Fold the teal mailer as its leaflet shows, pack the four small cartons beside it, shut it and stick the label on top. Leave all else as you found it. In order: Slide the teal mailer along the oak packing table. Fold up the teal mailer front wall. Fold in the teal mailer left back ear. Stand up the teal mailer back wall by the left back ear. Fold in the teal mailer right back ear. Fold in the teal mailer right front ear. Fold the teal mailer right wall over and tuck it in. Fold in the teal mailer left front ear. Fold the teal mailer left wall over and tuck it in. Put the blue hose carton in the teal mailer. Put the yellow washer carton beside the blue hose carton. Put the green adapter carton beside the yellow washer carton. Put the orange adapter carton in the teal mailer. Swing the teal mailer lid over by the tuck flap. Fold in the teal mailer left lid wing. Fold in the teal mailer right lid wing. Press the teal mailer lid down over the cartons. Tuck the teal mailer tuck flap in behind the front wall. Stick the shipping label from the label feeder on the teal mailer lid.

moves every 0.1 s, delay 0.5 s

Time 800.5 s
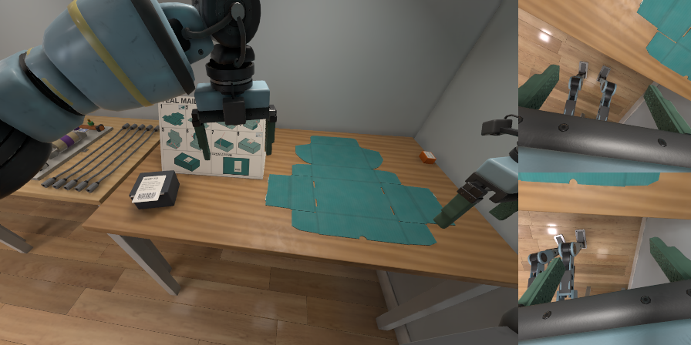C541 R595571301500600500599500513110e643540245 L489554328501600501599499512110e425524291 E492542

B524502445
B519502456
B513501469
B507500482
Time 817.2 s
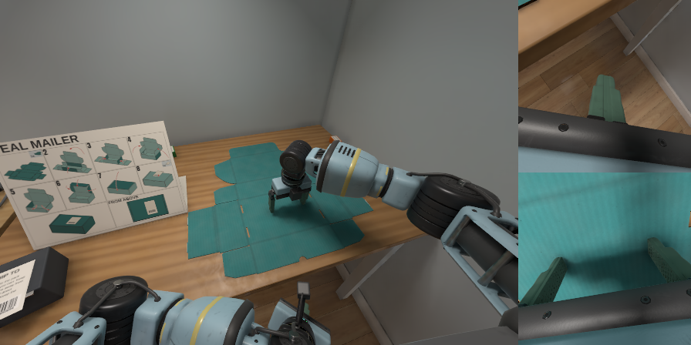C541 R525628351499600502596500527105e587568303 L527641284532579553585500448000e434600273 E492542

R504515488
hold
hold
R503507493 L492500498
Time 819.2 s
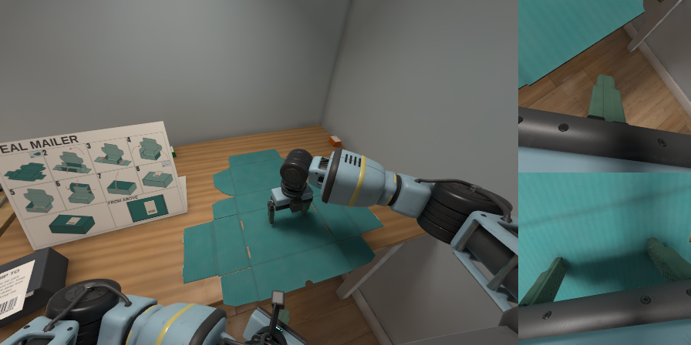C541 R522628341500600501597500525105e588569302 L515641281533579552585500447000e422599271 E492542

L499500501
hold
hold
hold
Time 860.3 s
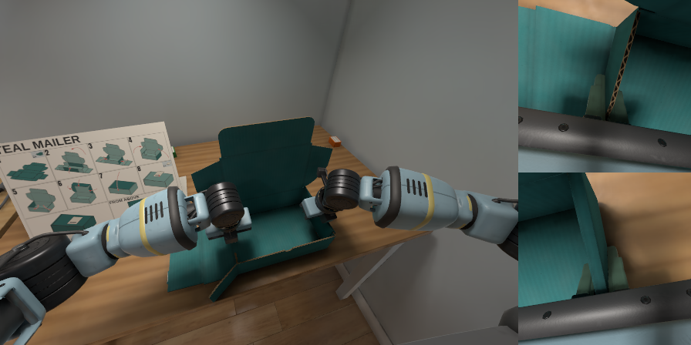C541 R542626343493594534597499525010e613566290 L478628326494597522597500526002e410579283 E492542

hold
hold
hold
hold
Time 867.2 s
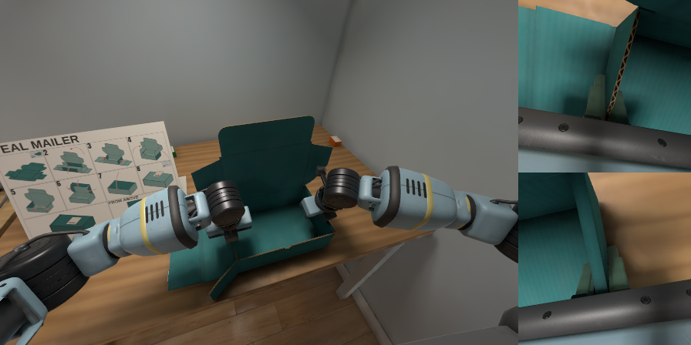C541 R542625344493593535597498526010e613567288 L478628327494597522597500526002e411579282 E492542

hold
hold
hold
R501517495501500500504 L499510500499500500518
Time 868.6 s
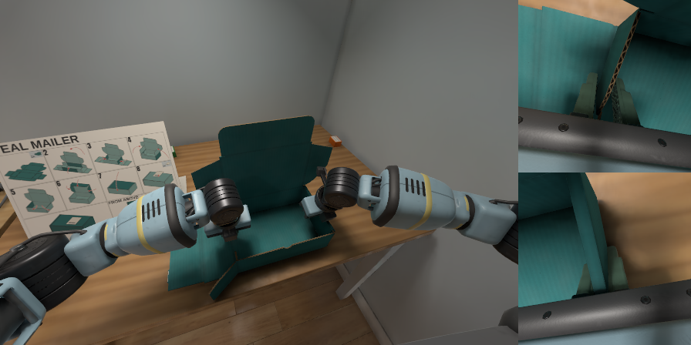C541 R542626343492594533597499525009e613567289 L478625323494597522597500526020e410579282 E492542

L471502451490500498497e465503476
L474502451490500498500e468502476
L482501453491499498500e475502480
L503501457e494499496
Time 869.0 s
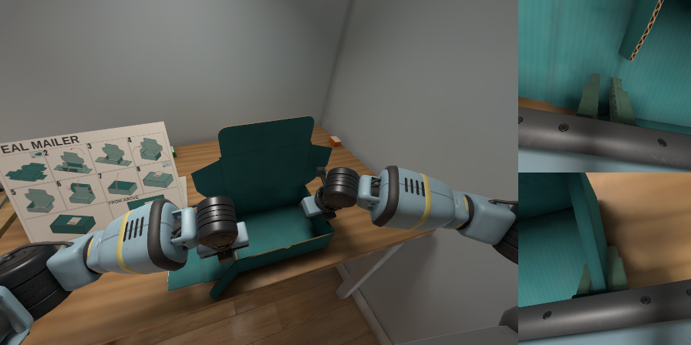C541 R542626343492594533597499525009e613567289 L475624310495598519597500526009e406581279 E492542

L523501464498500500500e514496514
L534501480e528495524
L535502496e532499523
L531501515e530500519
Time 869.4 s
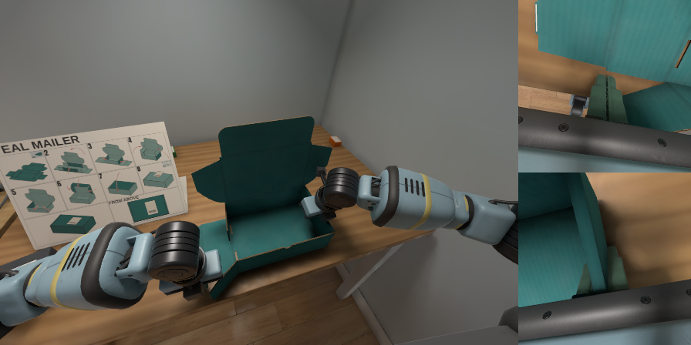C541 R542626343492594533597499525009e613567289 L464625289498600507596500526000e392582270 E492542

L524500527e523498515
L503500525
L482500518
L474500517
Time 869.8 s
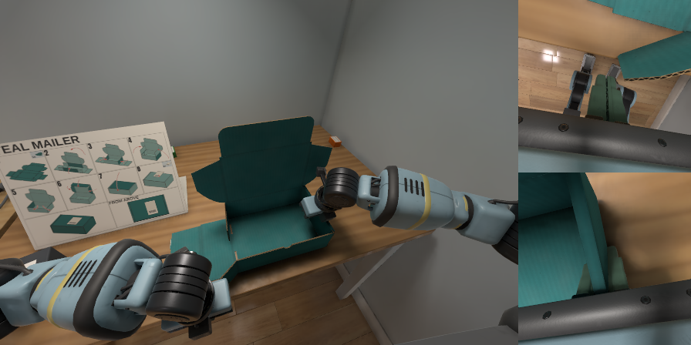C541 R542626343492594533597499525009e613567289 L473625277499600504596500527000e395582273 E492542

L476499520
L482499526
L488500529
L494500531
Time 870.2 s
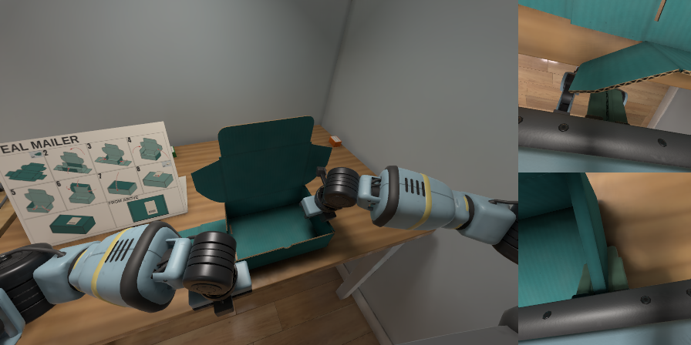C541 R542626343492594533597499525009e613567289 L477625286499600504596500527000e401580278 E492542

L500500532
L508500531
L514500528e518494513
L519500525
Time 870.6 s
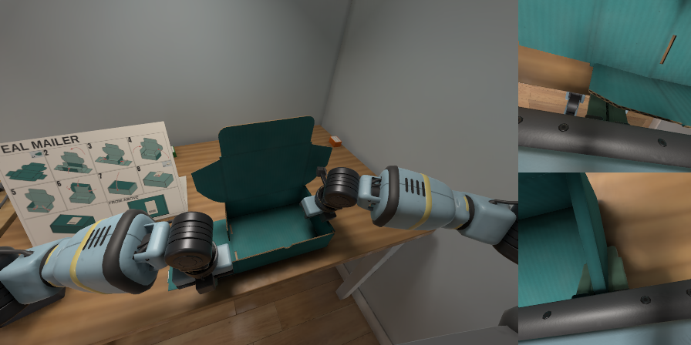C541 R542626343492594533597499525009e613567289 L469624296499600503596500526000e395577276 E492542

L524500521
L528500515
L530500509
L531501502
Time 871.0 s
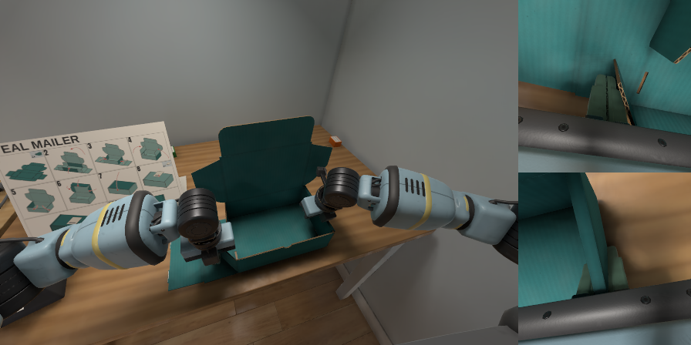C541 R542626343492594533597499525009e613567289 L472624309499600503596500527000e400575280 E492542

L532501496
L528501490
L523501487e516501504
L516501487
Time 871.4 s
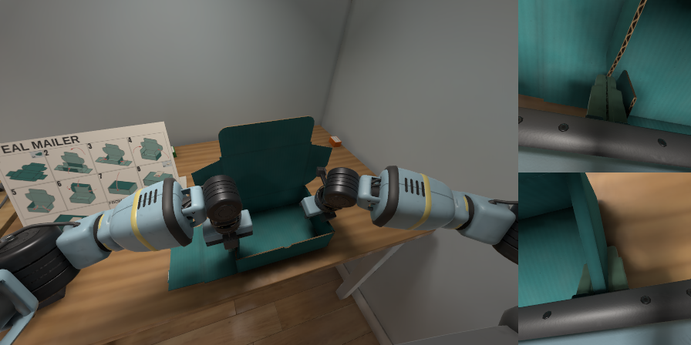C541 R542626343492594533597499525009e613567289 L483624316499600503596500527000e412574285 E492542

L511501489
L506501494
hold
L501501499
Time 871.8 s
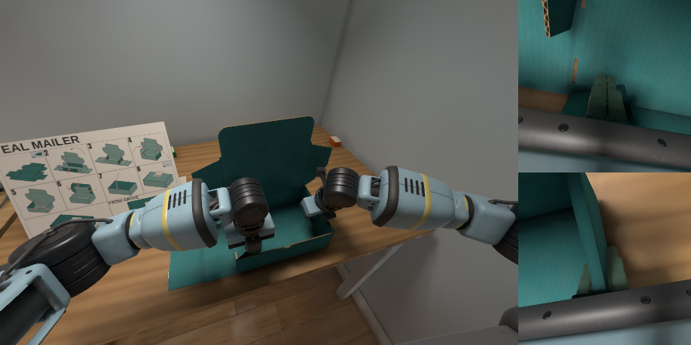C541 R542626343492594533597499525009e613567289 L495624312499600504596500527000e422575287 E492542

hold
L499501501
L492500509
L482500518
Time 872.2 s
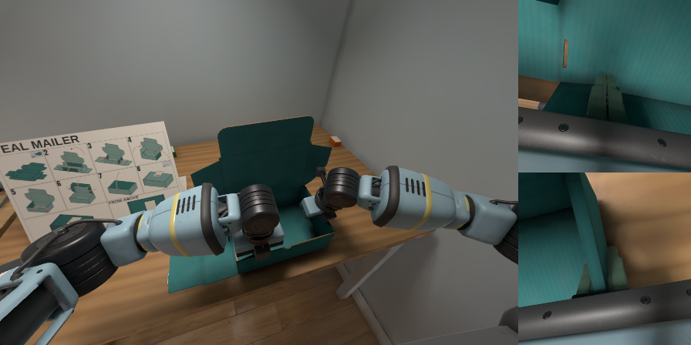C541 R542626343492594533597499526009e613567288 L498624309499600504596500527000e424576287 E492542

L469500519
L460500514
L458500503
L460500493e461497486
L456501490499500500500e459495483
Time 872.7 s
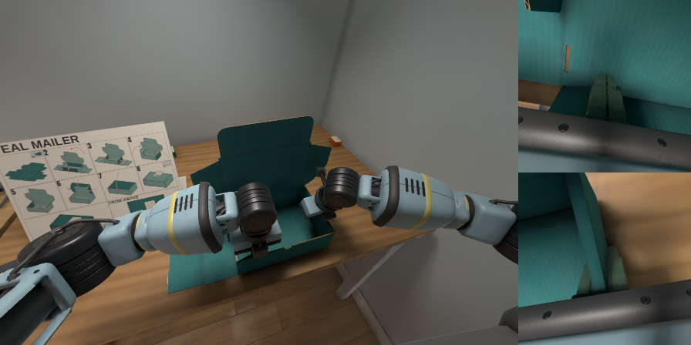C541 R542626343492594533597499526009e613567289 L494624312499600504596500527000e421575287 E492542

L450501492
L446501493498500500500
L445501493
L444501493498500500500
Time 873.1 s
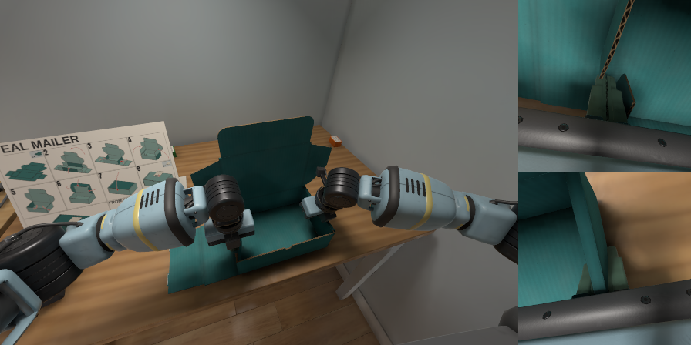C541 R542626343492594533597499526009e613567288 L479624314499600504596500527000e410574284 E492542

L445501494e462489467
L453504495499500500500e470489471
L464509496
L479516497499500500500
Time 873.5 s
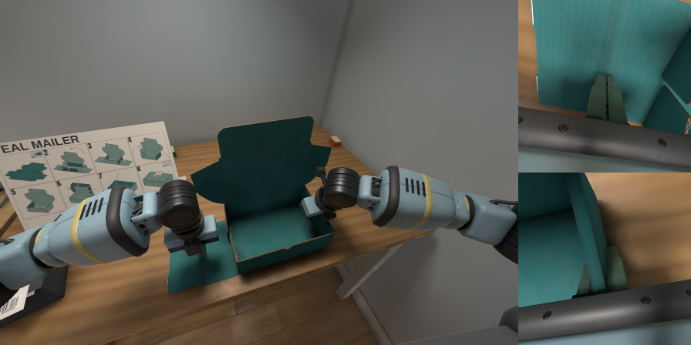C541 R542626343492594533597499526009e613567288 L457624311500600502596500526000e391573275 E492542

L492518500
L499512501
hold
L500507501
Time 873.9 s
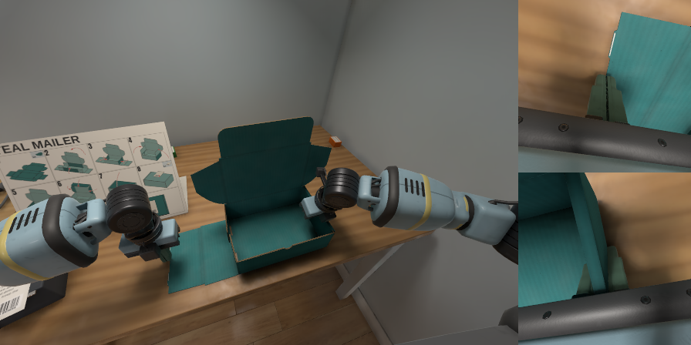C541 R542626343492594533597499526009e613567289 L435625309500600501596500526000e375569262 E492542

hold
L501507501
L505506500
L509505500499499500500
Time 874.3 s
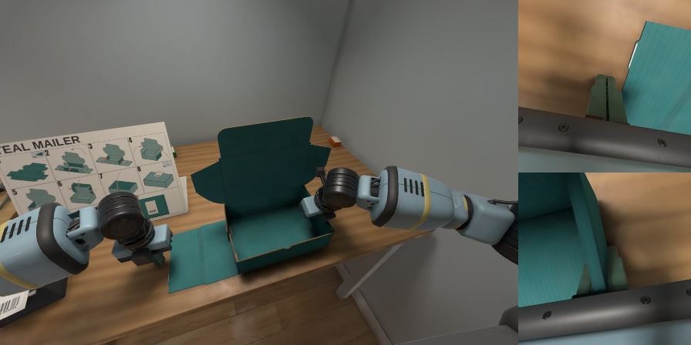C541 R542626343492594533597499526009e613567289 L431630308500600501596500526001e372570258 E492542

L513504499
L516503498500499499500
L512503498
hold
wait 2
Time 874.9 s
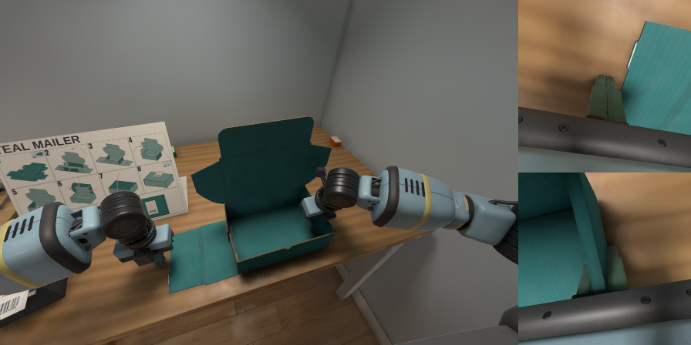C541 R542626343492594533597499526009e614567289 L432629308499600500596501528000e373570259 E492542

L503499500500500496500
L503495500501500493500
R502517496 L503491501503500489500
L505488501504500486500
L507487502504500484500
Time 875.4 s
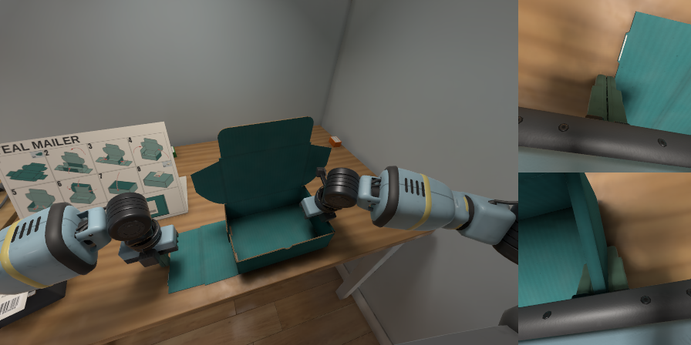C541 R542626343492594533597499526009e613567289 L435629308499600501596500528000e374571260 E492542

L510486503505500482500
L514485504506500481500
L517485505506501482500
L521485506505501483500
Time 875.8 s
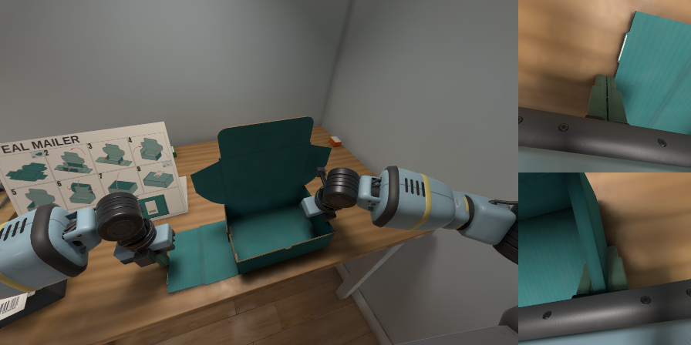C541 R542626343492594533597499526009e613567289 L435627307508600503596491528000e372570256 E492542

L524486507504500485500e498500497
L522486507503500491500
L519487507501500496500
L518496506501500496500
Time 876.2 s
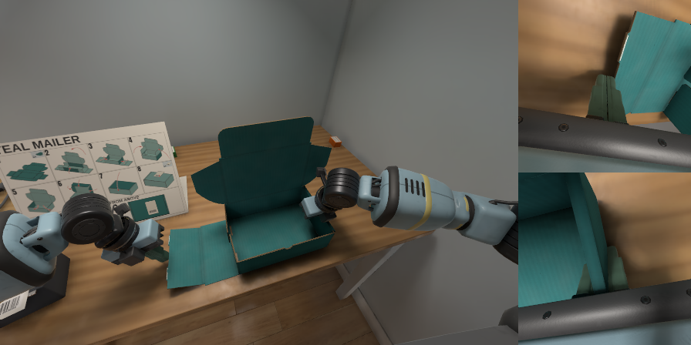C541 R542626343492594533597499526009e614567289 L438620308535593511589463526000e365569246 E492542

L517506506501500494511
L517508506501500495500
L520504507501500497525
L518499506
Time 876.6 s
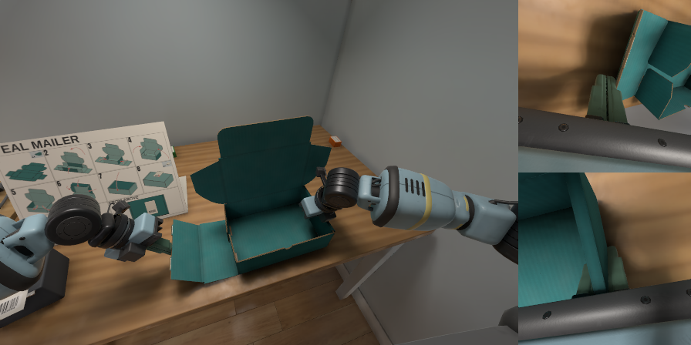C541 R542626343492594533597499526009e613567289 L446614310550585515582447523000e365569247 E492542

L515492505499500501531
L517488506499500502500
L522488507499500502519
L525490509499500502500
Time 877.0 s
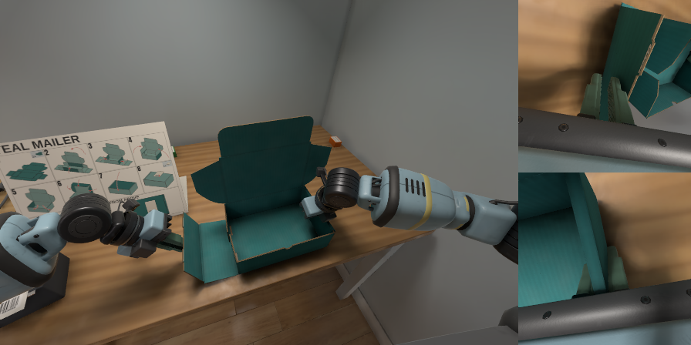C541 R542626343492594533597499526009e613567289 L453615312556581516578442523018e368572250 E492542

L527492509499500502496
L532494511
L536496512500500501496e526500528
L534500511500500502500
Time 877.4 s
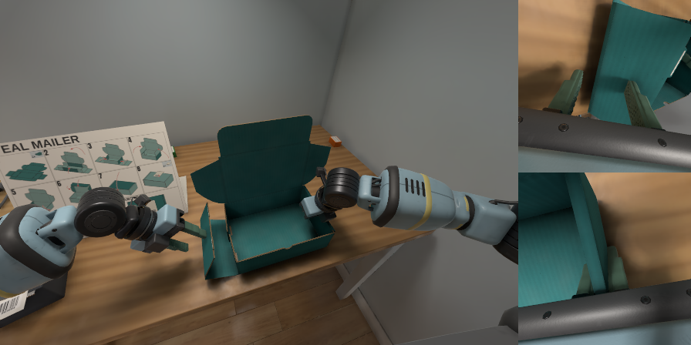C541 R542626343492594533597499526009e613567289 L460611314554582516579443523063e373572257 E492542

L529503510499501503500
L521510507496501511500
L513514505494500520503
L506519503493500523500
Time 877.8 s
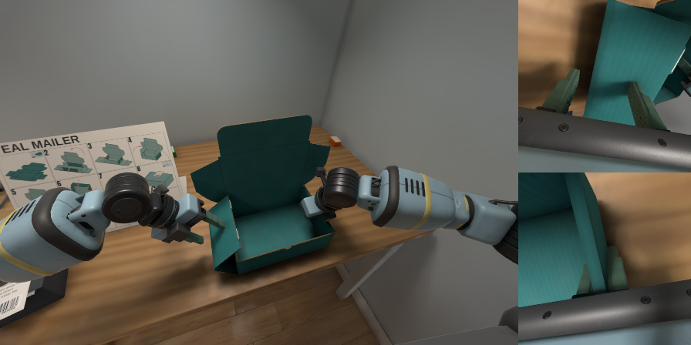C541 R542626343492594533597499526009e613567289 L471607318553583516580445524063e380573265 E492542

L501523501493500522488
L497526500494500520500
L494527500496500518483e523496511
L493525503504499515500
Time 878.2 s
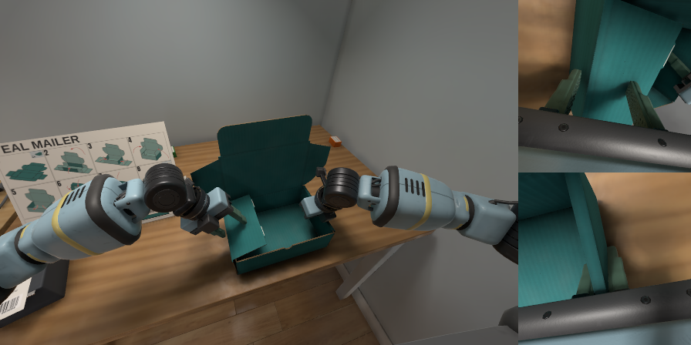C541 R542626343492594533597499526009e613567289 L483609321546588513584452524059e392572276 E492542

L493519507513499513493
L492512509518500511500
L494507510518500508468
L492502507513500504500
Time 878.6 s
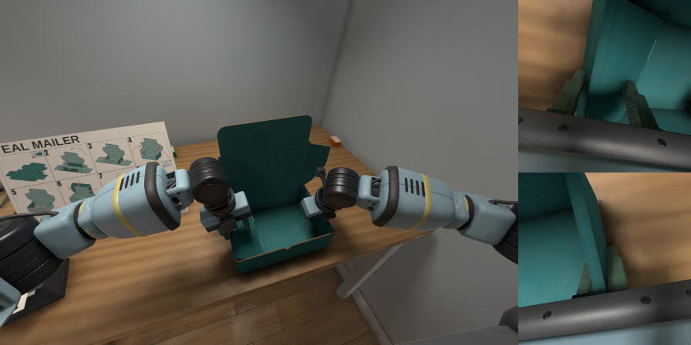C541 R542626343492594533597499526009e613567289 L483618321511599504595488528045e409568286 E492542

L490501504508500503500
L493500503
L496499503
L496498503
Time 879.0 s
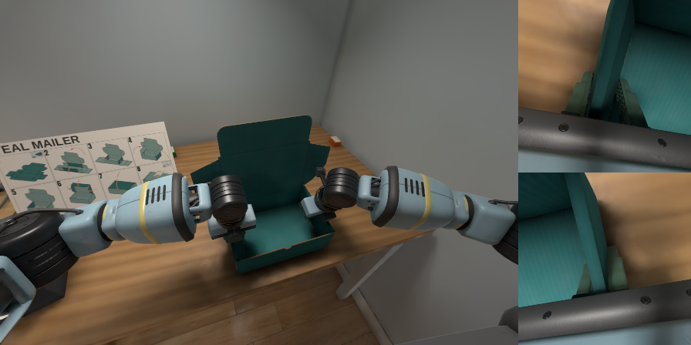C541 R542626343492594533597499526009e613567289 L481624324494597523596500527030e411568287 E492542

hold
hold
L496498503
hold
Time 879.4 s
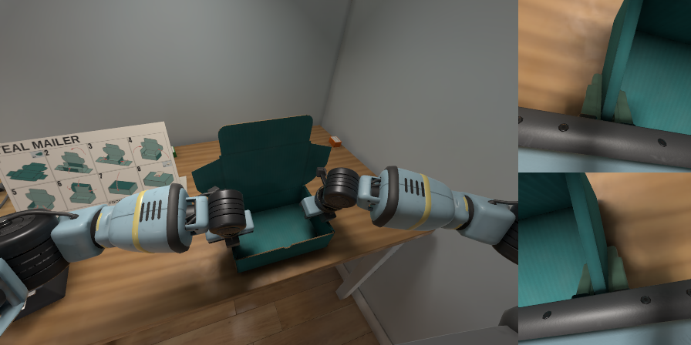C541 R542626343493594533597499524009e613567289 L478624324491594532596500527009e408567287 E492542

hold
L497503503502499500508
L496508503
L496511503e499502499
L497515502
L497518501499498500508
L497519501
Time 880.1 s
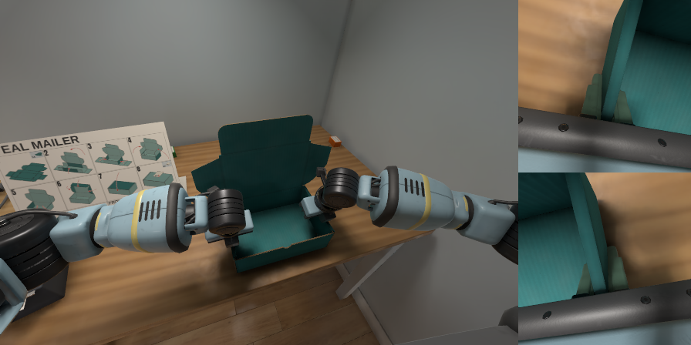C541 R542626343492594533597500524009e613567289 L478624324491594532596500527009e408567286 E492542

L497518501
L497519502
hold
hold
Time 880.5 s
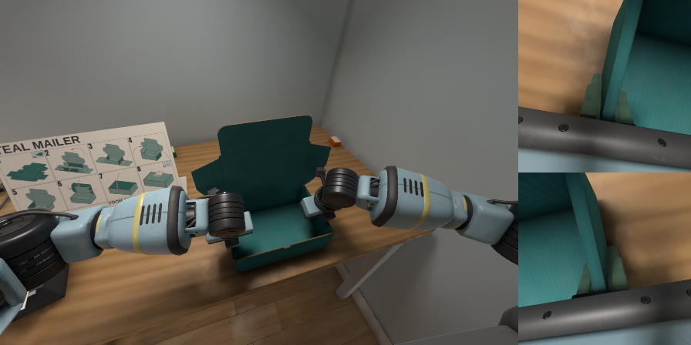C541 R542626343493594533597499524009e613568289 L478625325491594534596500527010e409567287 E492542

hold
hold
R501509497 L496509502501499501505
R501502497 L496501503501500501500
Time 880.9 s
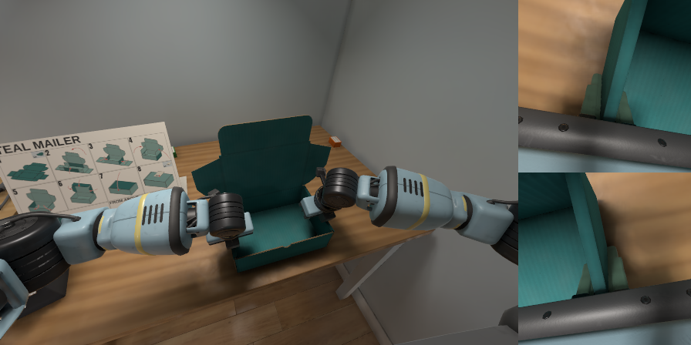C541 R542626343493594533597499524009e613568290 L478627325491594532596499527010e409568287 E492542

R502499497501502500500 L496497508501502501500
R503498498502504499500 L496496515502504501500
R504499498501507499500 L496497522501507500500
R504501498499509499500 L496499527500509500500e500491502
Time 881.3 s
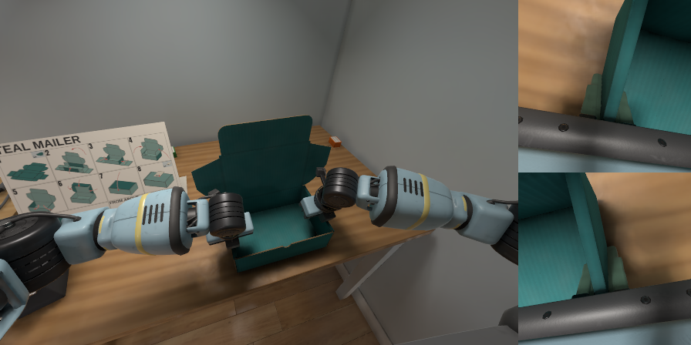C541 R542626343493594533597499524009e613568289 L478627325491594532596500528010e409569287 E492542

R504502499499510499500 L497500530500510500500e502491503
R504502499499510499500 L498500531500510500500
R503503498499510499500e497500503 L498500530500510500500
R502502497500510499500 L499500530500510500500
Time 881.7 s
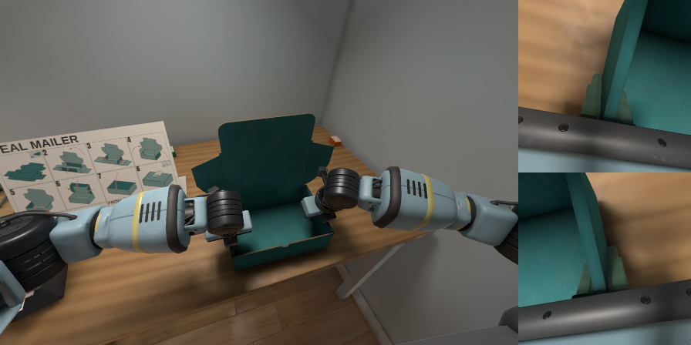C541 R543625342494593535598499518009e613568288 L477625328493594534598500521009e408567286 E492542

R501502497500510499500 L500500530500510500500
R500502498500510499500 L500500531500509500500
R500502498499510499500 L501500531500509500500
R499502498499510500500 L502500530500510500500
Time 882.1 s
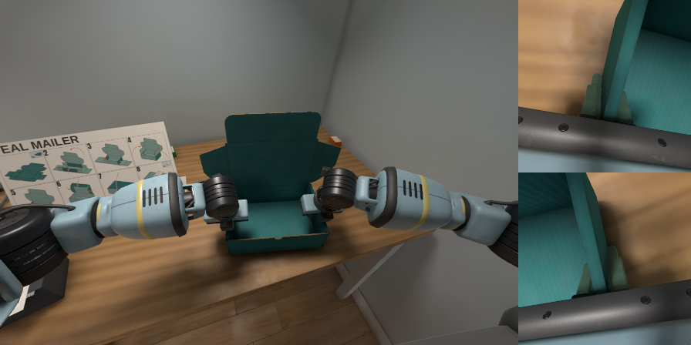C541 R544625343500594535600499501009e611568289 L477625340499594534600500503009e409564287 E492542

R498502498499510500500 L502499530501510500500
R498502498500509500500 L502500529501509500500e519496506
R498502497500507499500 L503500524501507500500
R498501497499505499500 L501500518500504500500
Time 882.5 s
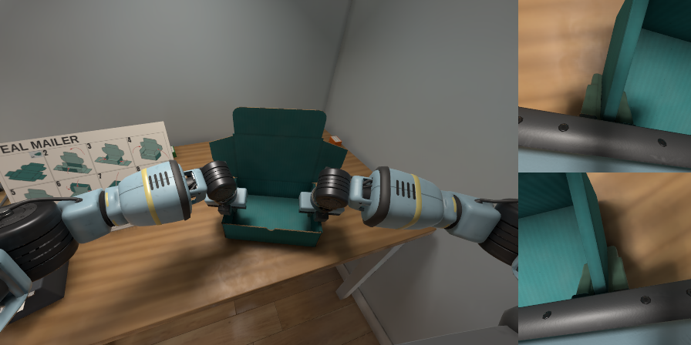C541 R544625343506593535599499485009e609569291 L477625351504594534599500488010e412564288 E492542

L500500511500501500500
hold
hold
hold
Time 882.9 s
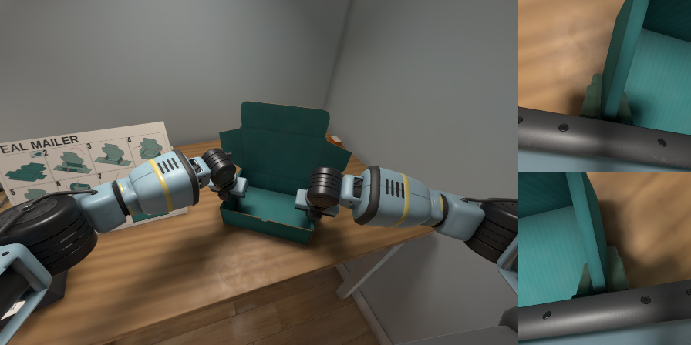C541 R543625343512593534595500467009e605571293 L479625362510594533596500470010e419563290 E492542

R500500497499498500523 L499498502500498500522
R500499497 L499497502
R501498497 L499497501
R501494498 L500493500
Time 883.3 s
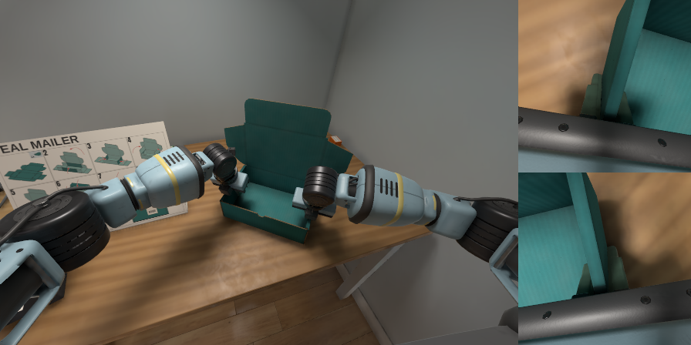C541 R542625344515593533592499461009e604571294 L480625367512594532593500464010e423563291 E492542

R500478499e503488503 L500476500
R500460500e502480506 L499457500501499500540
R500449500e501477507 L495444497506496500540
R500449499e499478507 L490443492512494500540
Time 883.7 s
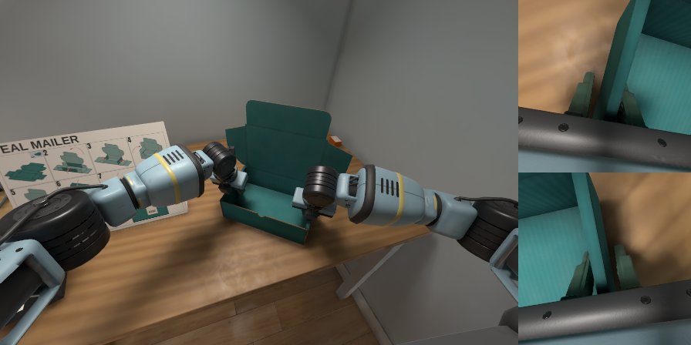C541 R542624343514594532593499462032e604571293 L479624367512594532594500465032e423562291 E492542

R499456500500500499500e498481506 L483448484515493499540
R499466500e497485505 L476454477516492499536
R499480500 L472457473516492499500
L472456471517492498500
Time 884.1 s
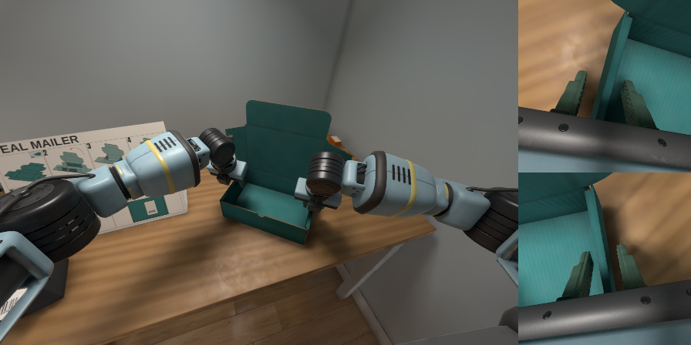C541 R542609343514594532593499463032e605564295 L479608367511593536595501468060e418554292 E492542

L471454470518492497500
L471453470518492497500e462487474
L470454470518493497500e466487473
L471453470519493497500e468490472
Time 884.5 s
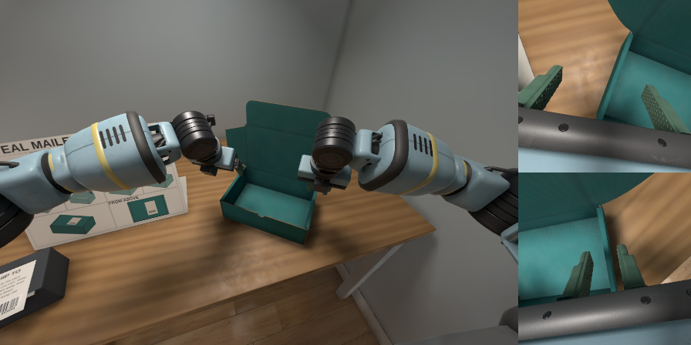C541 R542595343514593533593499463032e604558297 L471589359507583555598506479110e404547288 E492542

L472456472518494497500e472491472
L475460474516495496500e476493473
L484474483510497497500e485496482
L494490494
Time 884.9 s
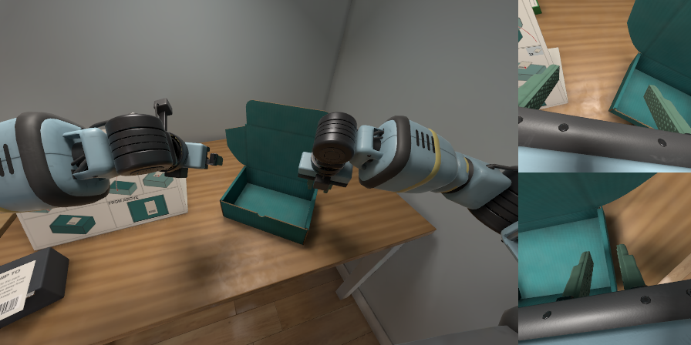C541 R542594343514594532593499463032e604557298 L456566345503562579600505493110e383540275 E492542

hold
hold
hold
hold
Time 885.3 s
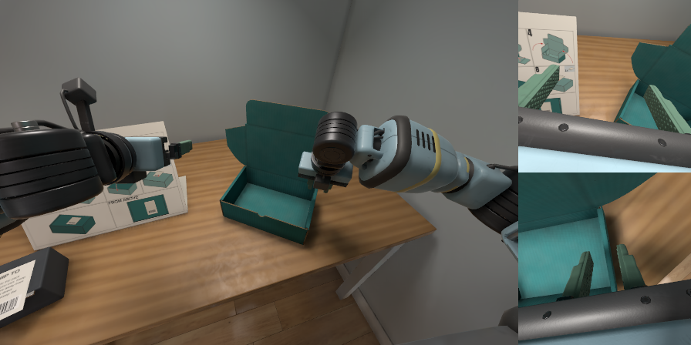C541 R542594343514594532593499463032e604557298 L446550334500542591600499501110e373537264 E492542

hold
hold
hold
hold
L500499500501500500500
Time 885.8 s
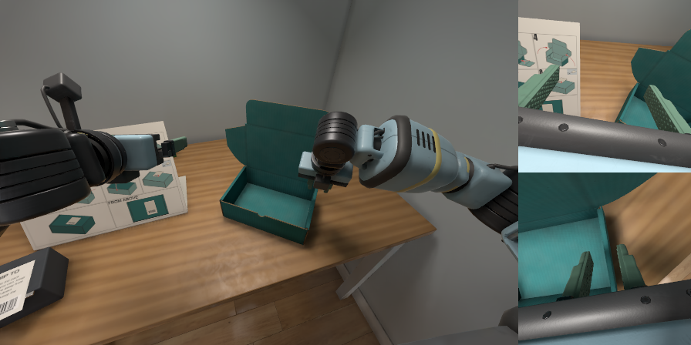C541 R542594342514594532593499463032e604557298 L446549334499542591600500501110e372536264 E492542

L498499502
L496498504502501500500
L494497507503503500500
L492496508504504501500e492509490
L489494510505504501500e492512489
L487493511506504501500e491512487
L484492511508504503500e489511484
